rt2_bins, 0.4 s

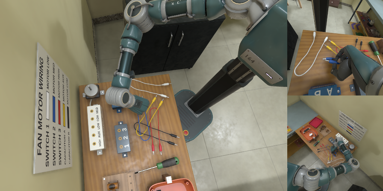R 399 -213 55, -13 -31 -94, -53 82 -20, 1, tips 18 34 107, 19 56 108, 6 45 63, -10 42 56, -22 42 51. Base. Camera 578 -34 865, -25 -22 -94, -77 64 6

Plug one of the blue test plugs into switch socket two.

0 129 134 156 137 75 101 255 128 128 128 128 128 128 128 128 128 128 128 128 128 128 128 128 128 128
